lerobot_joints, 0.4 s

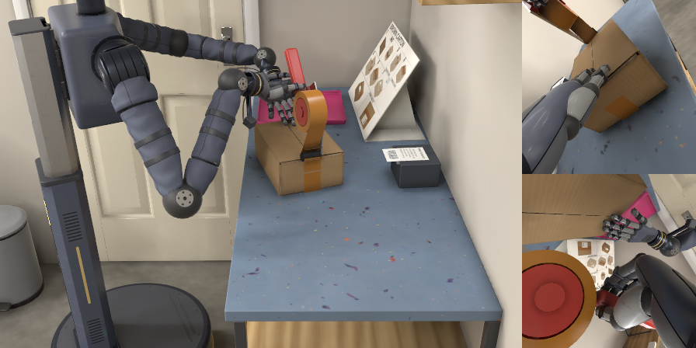R joints 9 31 -1 139 38 -68 -112, 521 -226 267, 99 -12 1, 10 81 -58, 17, tips 15 27 125, 21 58 125, 5 61 126, -12 62 122, -28 61 110. L joints 64 24 -76 72 108 -54 -67, 563 -15 69, 7 -22 -97, 12 97 -21, 29, tips 56 -104 74, 27 -143 97, 4 -153 102, -18 -145 98, -40 -124 85. Torso joints 736. Base. Camera -172 -1655 889, 33 81 -49, 92 -39 -4
{"right_j1.pos": 8.5, "right_j2.pos": 31.0, "right_j3.pos": -0.6, "right_j4.pos": 139.2, "right_j5.pos": 37.5, "right_j6.pos": -68.2, "right_j7.pos": -111.8, "right_grip.pos": 18, "right_thumb_x.pos": 15.3, "right_thumb_y.pos": 27.2, "right_thumb_z.pos": 124.9, "right_index_x.pos": 21.5, "right_index_y.pos": 58.0, "right_index_z.pos": 124.8, "right_middle_x.pos": 4.5, "right_middle_y.pos": 60.7, "right_middle_z.pos": 125.8, "right_ring_x.pos": -11.8, "right_ring_y.pos": 62.1, "right_ring_z.pos": 121.7, "right_little_x.pos": -27.6, "right_little_y.pos": 60.9, "right_little_z.pos": 110.2, "left_j1.pos": 64.2, "left_j2.pos": 23.5, "left_j3.pos": -75.5, "left_j4.pos": 72.2, "left_j5.pos": 107.8, "left_j6.pos": -54.1, "left_j7.pos": -66.8, "left_grip.pos": 31, "left_thumb_x.pos": 56.0, "left_thumb_y.pos": -104.0, "left_thumb_z.pos": 74.1, "left_index_x.pos": 26.9, "left_index_y.pos": -143.2, "left_index_z.pos": 96.9, "left_middle_x.pos": 4.5, "left_middle_y.pos": -153.4, "left_middle_z.pos": 102.1, "left_ring_x.pos": -17.9, "left_ring_y.pos": -145.1, "left_ring_z.pos": 97.5, "left_little_x.pos": -39.9, "left_little_y.pos": -123.7, "left_little_z.pos": 84.5, "t1.pos": 736.1, "forward.pos": 0.0, "left.pos": 0.0, "turn_left.pos": 0.0}

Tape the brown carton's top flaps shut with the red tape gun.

{"right_j1.pos": 12.9, "right_j2.pos": 30.0, "right_j3.pos": -8.8, "right_j4.pos": 138.9, "right_j5.pos": 29.7, "right_j6.pos": -72.9, "right_j7.pos": -110.8, "right_grip.pos": 2, "right_thumb_x.pos": 26.7, "right_thumb_y.pos": 63.0, "right_thumb_z.pos": 109.9, "right_index_x.pos": 20.6, "right_index_y.pos": 49.7, "right_index_z.pos": 122.0, "right_middle_x.pos": 4.5, "right_middle_y.pos": 56.5, "right_middle_z.pos": 123.7, "right_ring_x.pos": -11.9, "right_ring_y.pos": 59.5, "right_ring_z.pos": 121.1, "right_little_x.pos": -31.4, "right_little_y.pos": 55.9, "right_little_z.pos": 108.9, "left_j1.pos": 65.1, "left_j2.pos": 22.4, "left_j3.pos": -77.4, "left_j4.pos": 71.4, "left_j5.pos": 105.8, "left_j6.pos": -54.7, "left_j7.pos": -65.1, "left_grip.pos": 15, "left_thumb_x.pos": 56.0, "left_thumb_y.pos": -104.0, "left_thumb_z.pos": 74.1, "left_index_x.pos": 26.9, "left_index_y.pos": -140.2, "left_index_z.pos": 100.0, "left_middle_x.pos": 5.5, "left_middle_y.pos": -143.4, "left_middle_z.pos": 111.1, "left_ring_x.pos": -17.9, "left_ring_y.pos": -145.6, "left_ring_z.pos": 96.9, "left_little_x.pos": -40.0, "left_little_y.pos": -124.8, "left_little_z.pos": 83.7, "t1.pos": 735.6, "forward.pos": 0.0, "left.pos": 0.0, "turn_left.pos": 0.0}
